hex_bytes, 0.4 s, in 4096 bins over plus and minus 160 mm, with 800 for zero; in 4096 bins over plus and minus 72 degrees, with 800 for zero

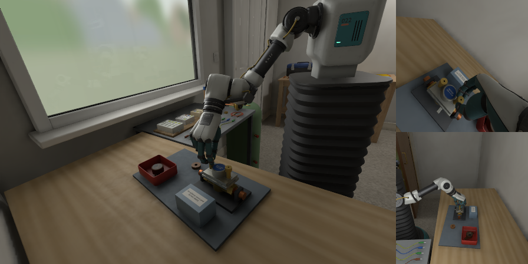R 15 298 474, 0 100 0, -51 0 -86, 9, tips 15 35 124, 24 60 125, 6 59 125, -10 41 57, -21 40 52. Base. Camera 412, -3 40 92, 100 8 0

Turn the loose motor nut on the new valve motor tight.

80E80B8027FB805D14FFF8008008008008008008008008007F480A7F77FC80C7F6800800800
